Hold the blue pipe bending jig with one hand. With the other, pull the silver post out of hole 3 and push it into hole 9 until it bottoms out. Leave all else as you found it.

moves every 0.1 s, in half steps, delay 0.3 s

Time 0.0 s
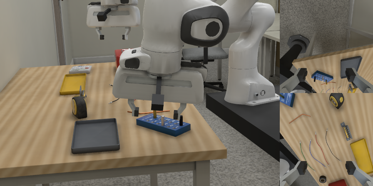C516 R473557627495599484406501534080e590473623 L506580474490599512401489505080e613470479

hold
R504502484498494498500 L502502516499510504500
R511506461497484495500 L506504541499528508500
R516510440493476493500 L509508566496542514500
R520516426491470491500 L510510576494550517500
R523520422489466492500e483494522 L509512582493556519500
R523522420487466492500e479496521 L507512580493556519460
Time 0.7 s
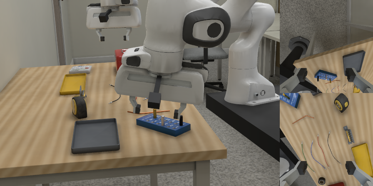C516 R475558621499598482404504526080e590472624 L507580480487598513403485519080e614470480

R523528422487466492500 L508512576491554519460
R523530424485466492500 L506514575489554519467
R524532427483466494500 L506512572489554519500
R522538428482468496500 L505514567487554520500
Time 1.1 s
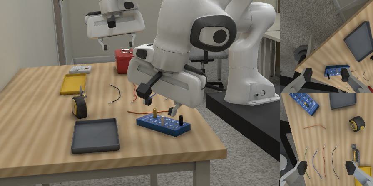C516 R480563604511596475401511500080e586471629 L509583497478597515423474558048e615469484

R522544430480468495500 L503514567487554520500
R523548433480468495500 L503516565485554520500
R521552436478468495500 L500514559485552520500
R523554439478470497500 L500514559485552522500
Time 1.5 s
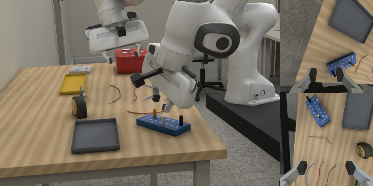C516 R485570588523592468405514473080e581473626 L511586513471594517458472586040e614470486

R520558444478472497500 L498516556483552522500
R522560446476472497500 L499518554481550522500
R519558452478474497500e470534470 L498514546483546522500
R515552462480480499500e473530476 L499512538485540518500
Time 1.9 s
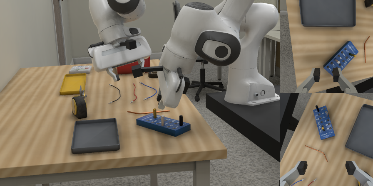C516 R490582573535585461415511448080e576479616 L511589526463591519501480598026e609472488

R510540473484486500500e480524481 L498508528488530514500
R506528483490492499500e486518486 L498508518493518509500
R503516492494496499500 L499504510495508505500
R500508498 L499502504497504504500
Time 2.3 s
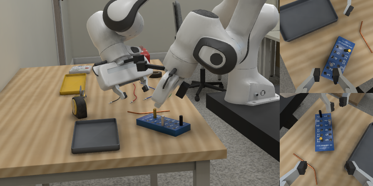C516 R494593563544578456427503432080e570487609 L510592536457588521536495593026e605475493

R500502500
hold
hold
hold
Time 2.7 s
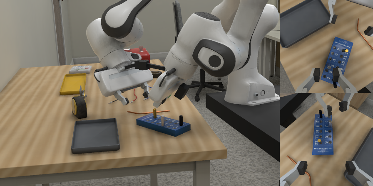C516 R494596562546576454429500429080e568490607 L510592538455587521542500591026e604476496

R504504499 L502502500
R518520498500498500500 L514516504
R533536496 L525532508500498500500
R531544492 L515542506
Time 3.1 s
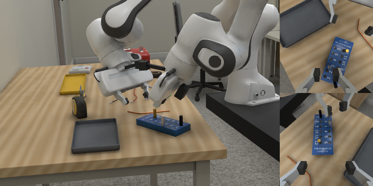C516 R494596561545577454429500430080e568490607 L510592538454587521542500591026e604476496

R519544491 L501542504500500500500
R512546489 L492542501
R512540489e494518487 L494536503
R509530491 L495528503
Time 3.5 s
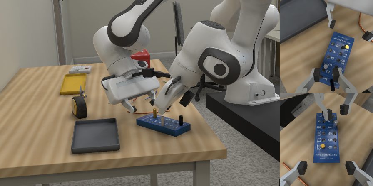C516 R500604560546576455430500429080e569491605 L513599539454587521541500591026e602478499

R505520497 L498518502
R502510498 L500508502
hold
L500500500
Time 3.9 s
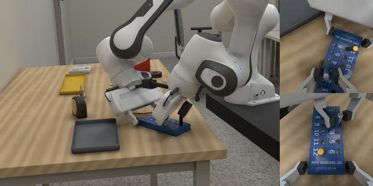C516 R502612558546576455430500429080e568495602 L512607539455587521542500591026e596482502

R500498500500500500460
R500500500500500500460
R500500500500500500460
hold
R500500500500500500460
R500500500500500500490
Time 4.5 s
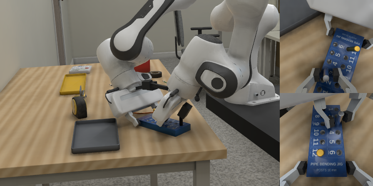C516 R502612558546576455430500429080e568496601 L512607540455587521542500591026e595483503

R500500500500500500490
R500500500500500500490
hold
hold
hold
hold
L500500500500500500474
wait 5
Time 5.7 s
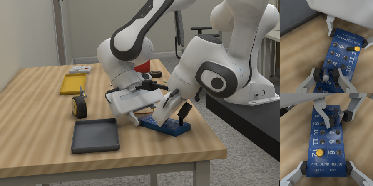C516 R502613558546576455430500429070e568496601 L512607540455587521542500591026e595483503

L500498500
L500494500
L500488500
L500484500
L500482500
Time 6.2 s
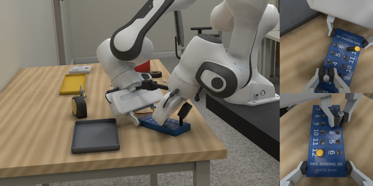C516 R502613558546576455430500429070e568496601 L512607540455587521542500591009e595483503

L500480500
L503484505
L509490509
L518496519
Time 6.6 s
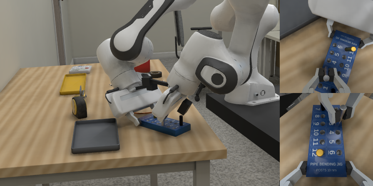C516 R502613558546576455430500429070e568496601 L512604540454587521542500591009e597481502

L527500526
L525504526
L514504514
L505504505
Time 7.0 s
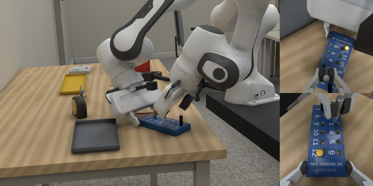C516 R502613558546576455430500429070e568496601 L514601542455587521542500591009e600479502

L502502502
hold
hold
L500504500
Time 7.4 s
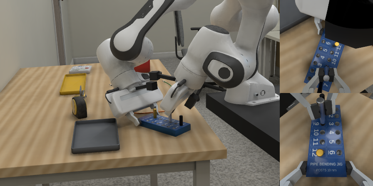C516 R502613558546576455430500429070e568496601 L518602545455587521542500591009e602479506

L500508502
L500510502
L500508500
L502510500
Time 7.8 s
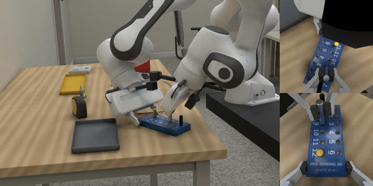C516 R502613558546576455430500429070e568496601 L518603546455587521542500591009e602480506

L502516500
L500518502
L500514502
L500508502
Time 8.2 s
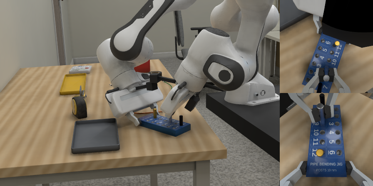C516 R502613558546576455430500429070e568496601 L518604545455587521541500591009e601480507

L500506502
hold
hold
R500500498500500500510 L500504500500500500517
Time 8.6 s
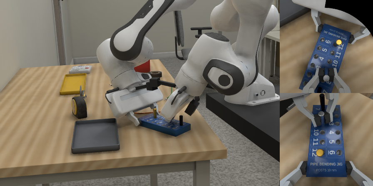C516 R502613558546576455430500429070e568496601 L518607546454587521542500591009e599482508

hold
hold
hold
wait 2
R497492504 L502492500
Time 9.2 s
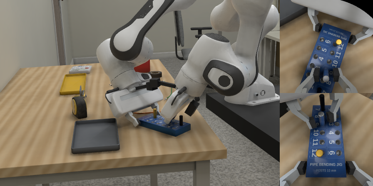C516 R502613558546576455430500429080e568496601 L518608546455587521542500591026e598483508

R495480507 L504480499
R488460511 L506464497
R484444514 L509448495
R479428519e505464535 L511434495
R479420521e505462539 L513426496
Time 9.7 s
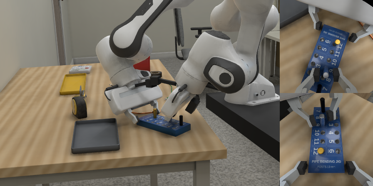C516 R502609559546576455430500429080e568495602 L518605545454587521542500591026e600481507

R479426521e507468535 L511432495
R484442516e506476527 L509446495
R488464511 L505466497
L502484498
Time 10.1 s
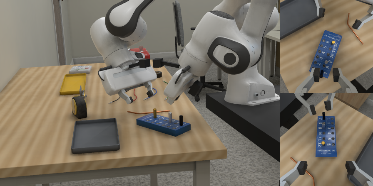C516 R497594563546577455430500429080e570487609 L521590544454586521542500591026e611474502

R500498500500500500500
hold
hold
hold
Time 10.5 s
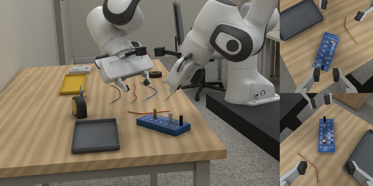C516 R495587565546577455430500429080e571484613 L522584544454587521542500591026e618470498

hold
hold
hold
hold
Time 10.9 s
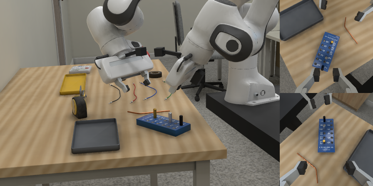C516 R495587565546577455430500429080e571484613 L522584544455587521542500591026e618470498

hold
hold
hold
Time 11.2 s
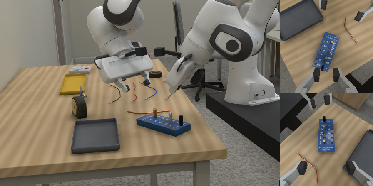C516 R495587565546577455430500429080e571484613 L522584544454587521542500591026e618470498

hold
hold
hold
hold
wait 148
done
